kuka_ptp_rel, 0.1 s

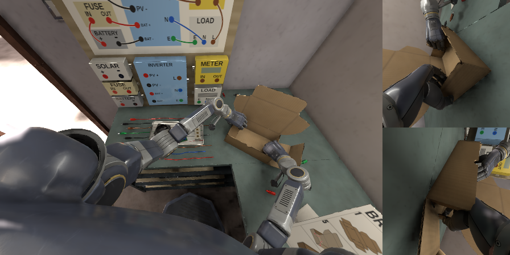R joints 1 2 21 89 49 -46 -128, 542 -285 27, 74 -37 -56, 44 90 -2, 0, tips 10 40 123, 17 50 125, 6 45 63, -10 43 56, -22 42 51. L joints -3 44 -29 50 61 -58 -97, 601 -69 47, 45 -18 -87, 21 97 -9, 34, tips 14 -23 124, 21 -71 125, 4 -73 125, -12 -69 122, -27 -71 109. Torso joints 614. Base. Head 20 55. Camera 96 28 664, 53 20 -82, 35 -94 0

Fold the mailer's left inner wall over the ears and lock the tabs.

L: PTP_REL {A1 -1.03, A2 1.12, A3 -1.66, A4 -0.56, A5 -3.49, A6 -0.31, A7 2.98}
L: GRIP(16.2)
L: SET_thumb({thumb_x -0.2, thumb_y -1.9, thumb_z -0.3})
L: SET_index({index_x -0.1, index_y 2.0, index_z -0.5})
L: SET_middle({middle_x 0.0, middle_y 1.5, middle_z -0.5})
